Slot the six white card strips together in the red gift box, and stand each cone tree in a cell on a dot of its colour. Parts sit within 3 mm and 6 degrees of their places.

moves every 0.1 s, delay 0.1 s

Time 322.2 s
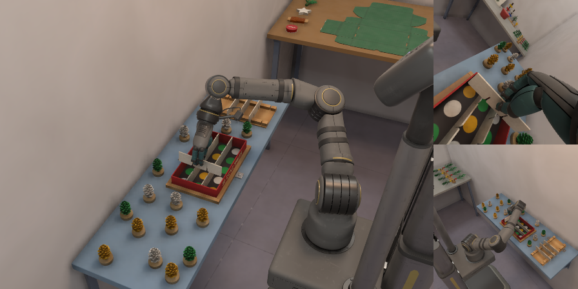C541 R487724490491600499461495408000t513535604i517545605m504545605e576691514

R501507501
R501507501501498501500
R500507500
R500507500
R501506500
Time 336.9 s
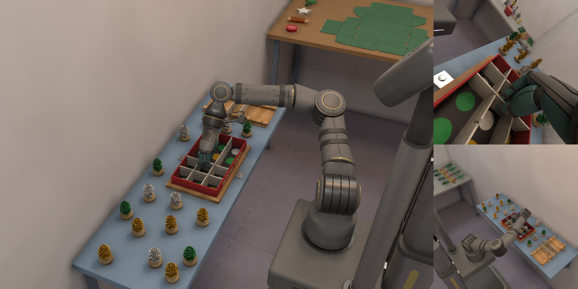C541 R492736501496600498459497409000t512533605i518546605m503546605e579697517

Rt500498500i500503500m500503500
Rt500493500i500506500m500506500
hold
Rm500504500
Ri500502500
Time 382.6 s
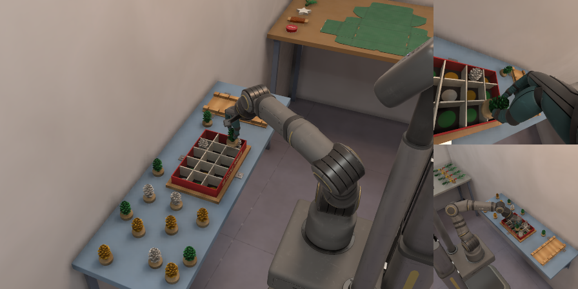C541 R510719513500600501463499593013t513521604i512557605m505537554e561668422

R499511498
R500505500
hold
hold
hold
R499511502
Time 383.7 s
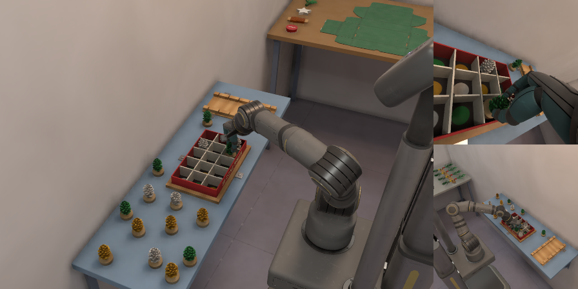C541 R509730512500600500464500593013t513521604i512557605m505537554e559668423

R500506501t500503500i500497500m500500499
Rt500499500i500501500m500499500
Rt500499500i500501500m500499501
Rt500498500i500502500m500500501
hold
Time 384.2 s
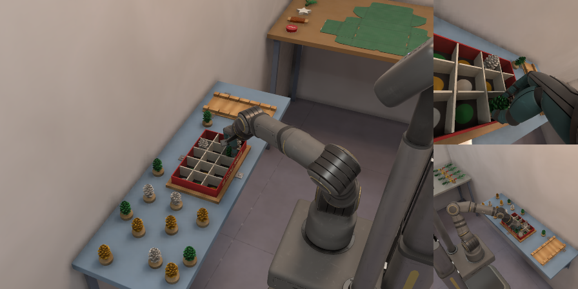C541 R509733513500600500464500593017t513519605i512559606m505537554e559668423

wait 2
R500489501t500497500i500504500m500499504
R499478503m500499506
R495467512t500497500m500499506
R491464524m500500505
R484471541
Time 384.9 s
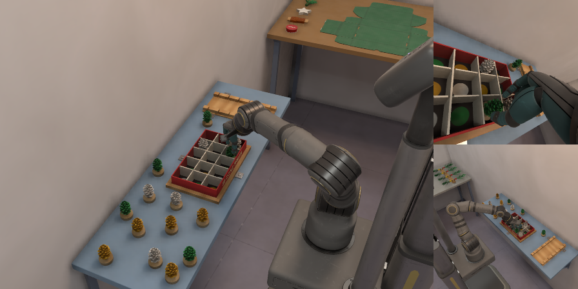C541 R508725514500600500464500593021t513516605i512563606m505536560e558667425

R480480554
R476490563
R475495566
R475498566
R476500565
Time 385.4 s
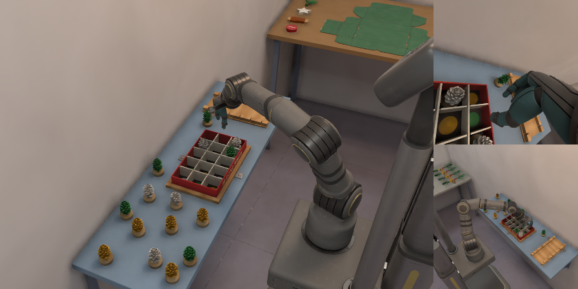C541 R499719537501600499464501593022t513516605i512564606m505536562e549663449

R478506559
R480513552
R486520537
R491522524
R496518512
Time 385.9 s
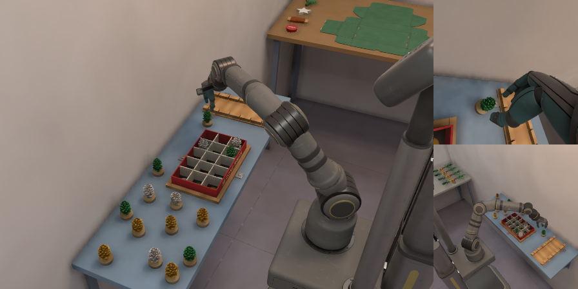C541 R491723559500600500464501593022t513516605i512564606m505536562e537670465

R498510505
hold
hold
hold
hold
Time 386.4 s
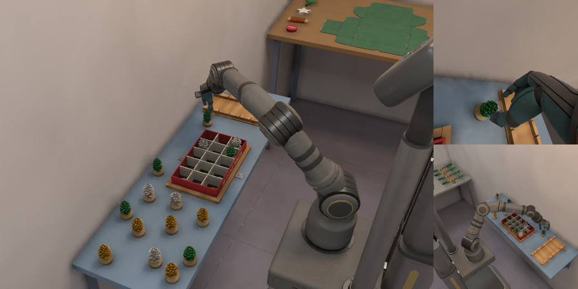C541 R491726560500600500464500593022t513516605i512564606m505536562e536671466

R500509500500493500500
R500518499500487500500
R500522499500487500500
R500519500500492500500t500503500i500496500
R500512500t500506500i500494500
R500507500i500494500
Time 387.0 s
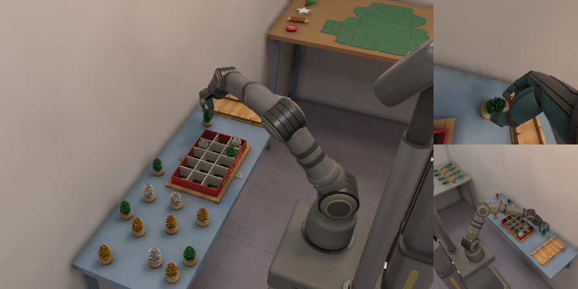C541 R491732560500600500452500588020t513517605i512562606m505536562e539670469

Rt500505500i500494500
Rt500504500i500493500
Rt500503499i501495499
Rt501507498i502491497m500500499
Rt501511497i502489496m500500497
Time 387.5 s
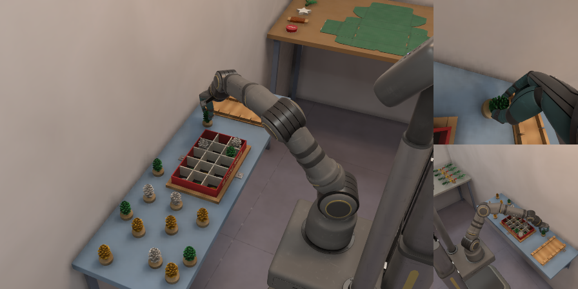C541 R491733560500600500452500588014t513520605i512557606m505536562e539670469

hold
Rt501512497m500500497
Rm500500497
R500496501
R500488500
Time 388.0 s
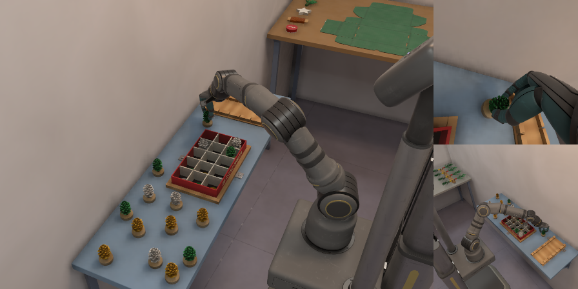C541 R491734560500600500452500588013t513521604i513557605m505536557e538670469

R502478496500501500500t501511498m500500497
R504469489500502500500e507493486
R509468477500503500500e513487475
R514472463500504500500
R519481452500505500500m500501499
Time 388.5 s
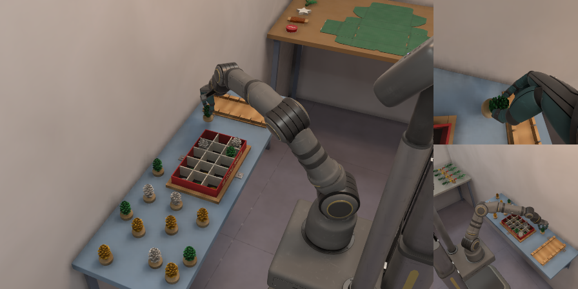C541 R493723554500600500455500589013t513521604i513557605m505536554e543666462

R521490447500505500500
R521497449500505499500
R519501453499504499500
R516503461499504499500
R512504470499505500500
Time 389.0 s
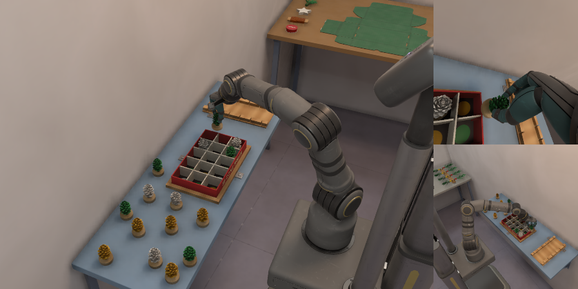C541 R500720535500600501460499592013t513521605i513557605m505537553e556660446

R508503480
R504502489
hold
hold
R500500501
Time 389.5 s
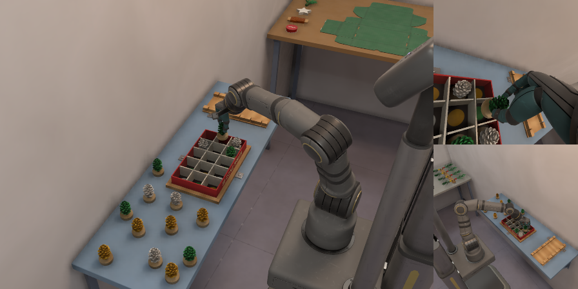C541 R503721528500600500464500593013t513521605i513557605m505537553e557661440

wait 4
R500501501
hold
hold
hold
R500511501
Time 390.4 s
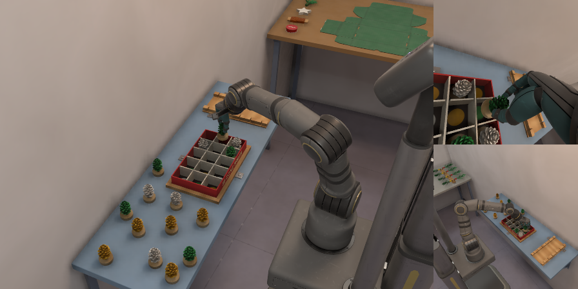C541 R503722528500600500464500593013t513521605i513557605m505537553e557661440

R500522501
R500529501
R499527500
R500519500
R500512500t500508498i501492498
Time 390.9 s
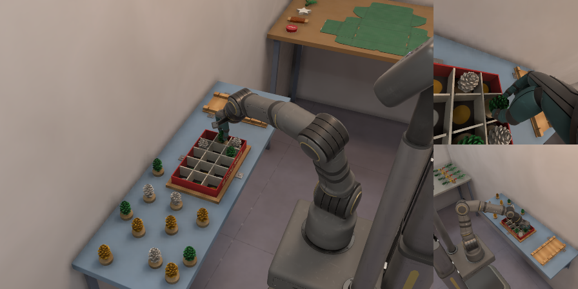C541 R503731528500600500464500593013t513521605i513557605m505537553e556661441

Rt500503500i500497500
R500503501t500499500i500501500
Rt500499500i500501500
Rt500498500i500502500
Ri500501500
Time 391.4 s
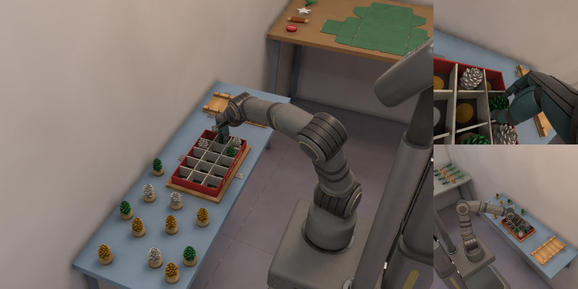C541 R503733528500600500464500593016t513519605i512559605m505537553e555661442

hold
hold
R500490501i500499500
R498481500500499500500t500498500i500501500
R491474496500493500500t500496500i500503500m500499503
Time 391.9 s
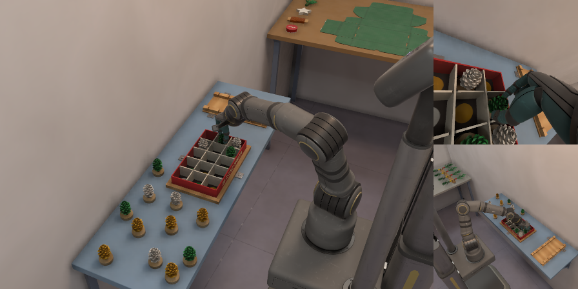C541 R503730528500600500464500593017t513518605i512559605m505537553e556661441

R482474491500486500500i500504500m500499506
R471481484500481500500m500499506
R463488479500478500500m500500505
R456495475500478500500m500501504
R454498474500477500500
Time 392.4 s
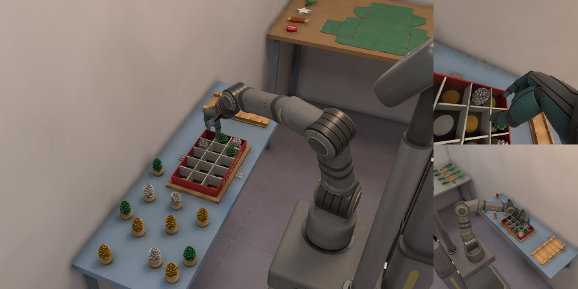C541 R492723521500600500442500581022t513515605i512563605m505536561e560659445

R453499474500477500500
R453499474500477500500m500500501
R453499474500478501500
R454500474500478501500
R455501475499478501500
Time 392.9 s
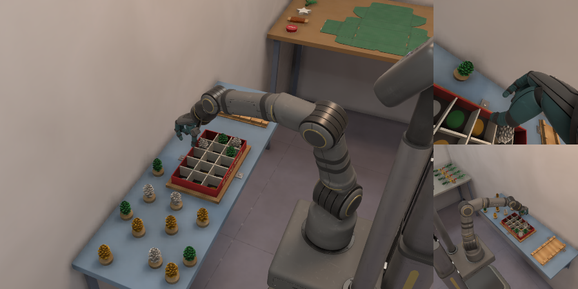C541 R472723510500600501419500558023t513515605i512563605m505537562e556660451

R458501476499477500500
R463502479499477500500
R468504482500477501500
R476507487500478501500
R483509491500479501500
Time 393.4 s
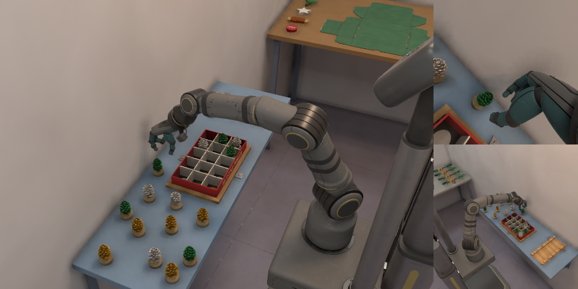C541 R456724501500600501403500526023t513515605i512563605m505537562e547664454

R491507496499485500500
hold
hold
hold
hold
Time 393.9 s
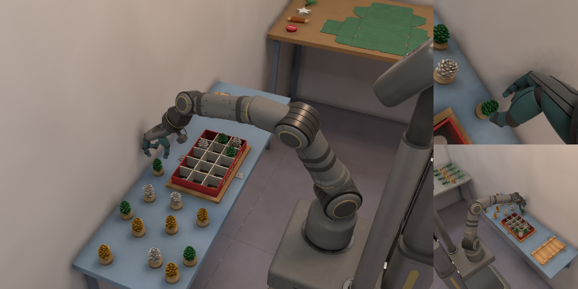C541 R454726500500600500401500516023t513515605i512563605m505537562e545665456

R499510501
R498518501
R498523501
R499520500t500504500i500497500
R500513501t500506500i500495500
Ri500495500
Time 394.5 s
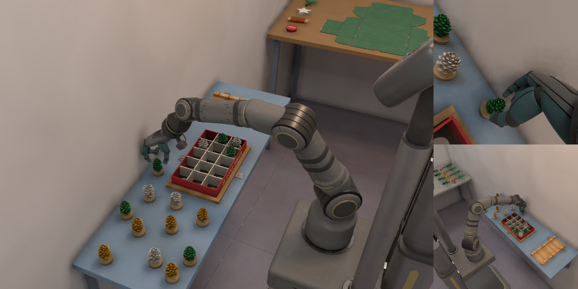C541 R454733500500600500401500516019t513518605i512561605m505537562e543666457

Rt500505500i500495500
R501501500t500505500i500495500
Rt500502500i500498500
Rt500505499i501494499m500500499
Rt501509497i502490497m500500497
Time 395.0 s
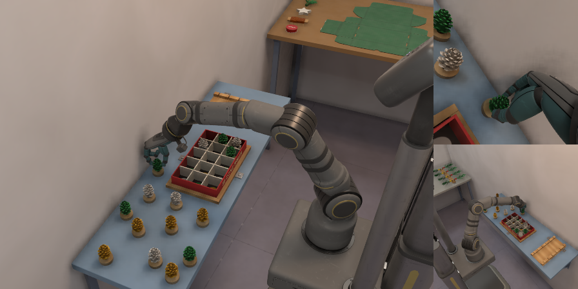C541 R454734500500600500401500516013t513521605i513558605m505537561e543666457

Rt501511497i502488497
Rt501512497i502488497m500500497
Rm500500497
R500495501500499500500
R500486501m500500497
R506476501500496500500e509495498
R517469501500492501500
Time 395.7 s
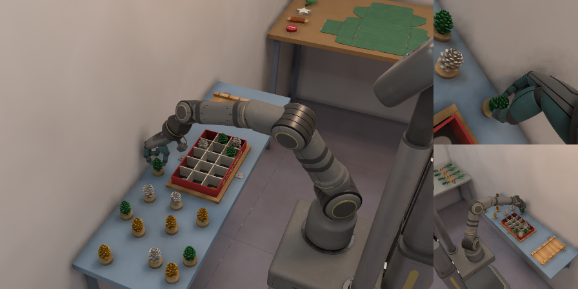C541 R454730500500600500401500515013t513522605i514557605m505537556e544665457

R532469501500488500500m500500498
R548474502500486500500
R559483503500485500500
R565491503500485500500m500501498
R566496503500485500500
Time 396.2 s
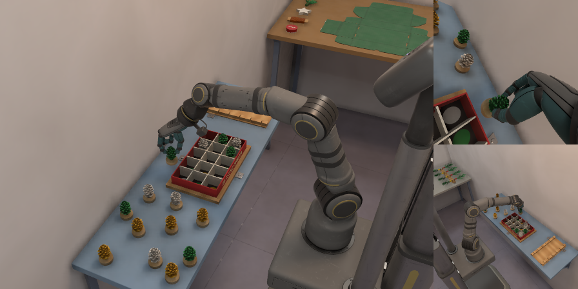C541 R470721501499600501400499498013t513522605i514557605m505537554e561658460

R566499502500485499500
R563500502499485499500
R557501502499485499500
R547501502499485499500
R536503502500485499500
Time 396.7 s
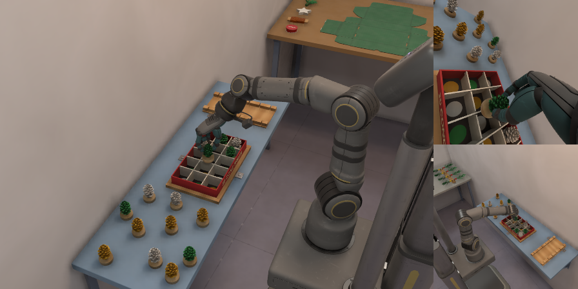C541 R496720501499600500403499477013t513522605i514557605m505538553e582657462

R524504501500488499500
R513503501
hold
Rt502512497i500489497
hold
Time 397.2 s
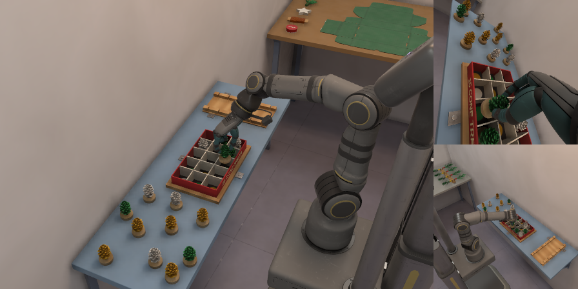C541 R505722502500600500407500464013t513522605i513557605m505538553e585657463

hold
R499512502500499500500
R499523503
R499530502
R499527501
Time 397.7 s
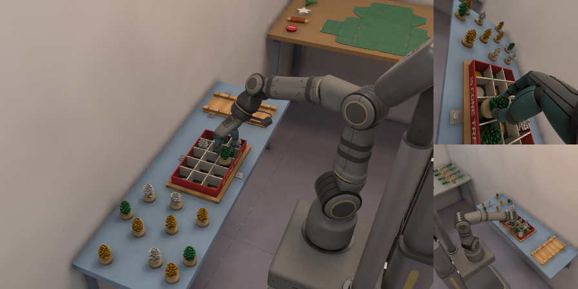C541 R504726502500600500407500464013t514522605i512557605m505538553e581657463

R500519501
R500512501t500509498i501491498
R500506501t500503500i500497500
Rt500499500i500501500
Rt500499500i500501500
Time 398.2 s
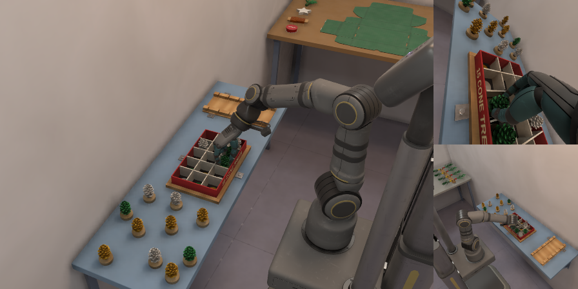C541 R504733502500600500407500464014t514521605i512558606m505538553e578656463

Rt500498500i500502500
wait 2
R499490501t500495500i500504500m500500501
R498479499m500499504
R492467492t499496500m500500505e518501503
R483464483m500500505
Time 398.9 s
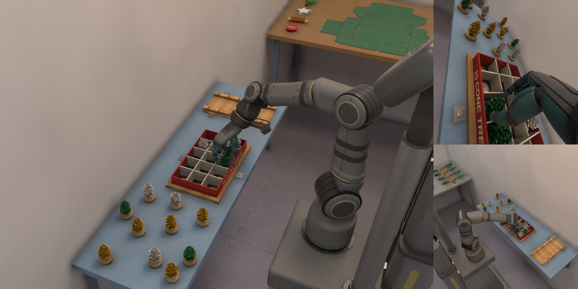C541 R504727502500600500407500464022t514515605i512563606m505537556e581657463

R471469470m500500505
R461479461i501500500m500500504
R455489454m500499504
R452496452
R452500451
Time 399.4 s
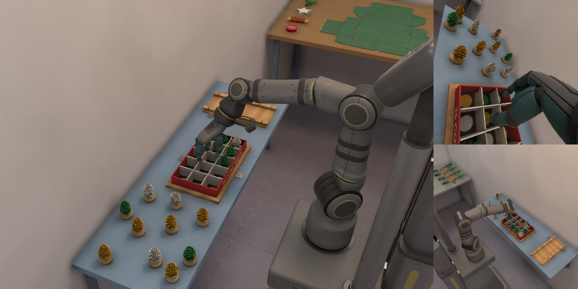C541 R489719486500600501407500464023t513515605i513564606m505536562e579656462

R453502452
R458507456
R464512462
R474517473
R484519484499501500500
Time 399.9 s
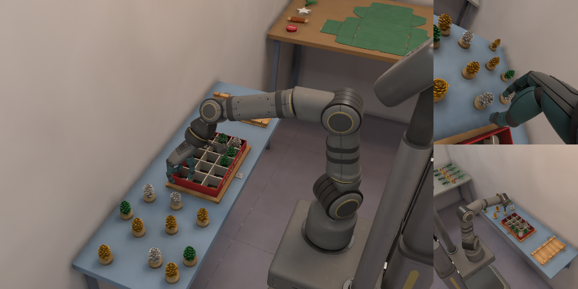C541 R472722468500600500407500464023t513515605i513564606m505536563e568657458

R492515493
hold
hold
hold
hold
R500503501500492500500
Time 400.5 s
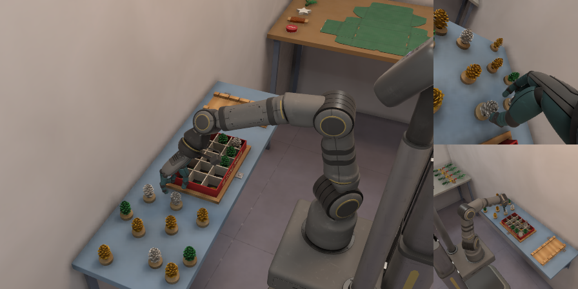C541 R470726466500600500407500464023t513515605i513564606m505536563e565657457

R500507500500485500500
R500510500500479500500
R500511501500478501500
R500511501500477501500
R500511501500479500500
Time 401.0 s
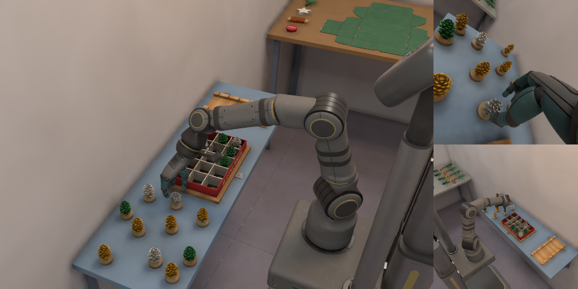C541 R470730466500600500419500441023t513515605i513564606m505536563e558659457

R500511500500485500500
R500510501t500504500i500497500
R500507501t500506500i500495500
R501505501i500495500
Rt500506500i500494500
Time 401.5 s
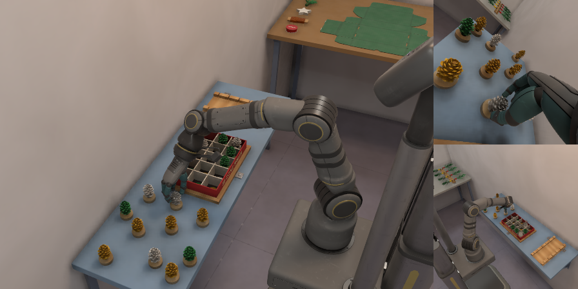C541 R470734466500600500427500431016t513520605i513559606m505536563e554660457

Rt500505500i500494500
Rt500501499i500498499
Rt500505498i500495498m500500499
Rt500509497i501491497m500500497
Rt501512497i502489497
Rm500500497
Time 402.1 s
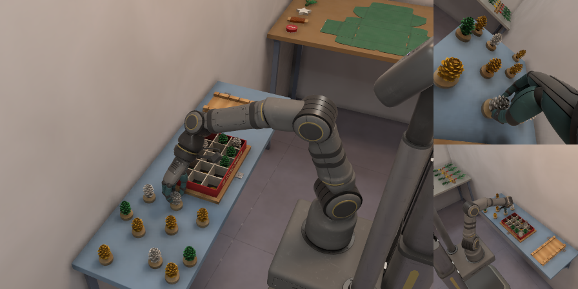C541 R470734466500600500427500431013t513521604i513557605m505536561e554660457

Ri501490498m500500497
R500495501
R500487501m500500497
R504476504500503500500
R512468511500507500500
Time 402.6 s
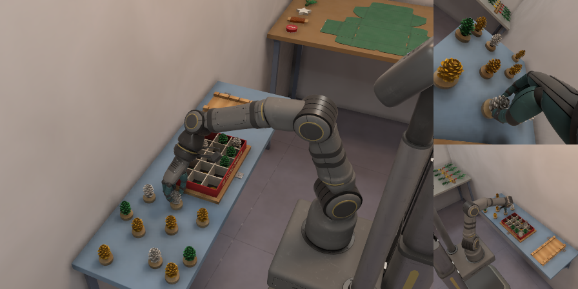C541 R470730466500600500427500432013t513522604i513557605m506536556e556660457

R524468520500511500500m500500498
R536474530499512500500
R545483537499513500500
R549491541500513499500m500501498
R548497540500513499500
